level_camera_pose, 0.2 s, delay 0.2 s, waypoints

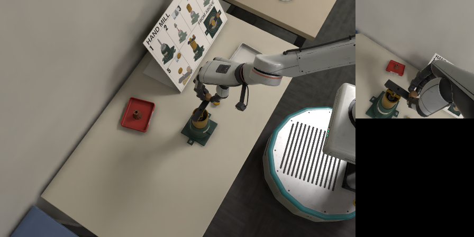R 72 1099 497, -9 99 -6, -86 -5 51, 12, tips 22 49 176, 34 82 178, 8 83 178, -15 61 80, -31 60 72. Camera 2119, -3 94 35, 100 3 0
R518775374491599494414495551012t500500500i500500500m500500500r500500500l500500500

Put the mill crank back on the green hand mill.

R518775374492599494414496551000t503524492i498488496m500489495l501500500
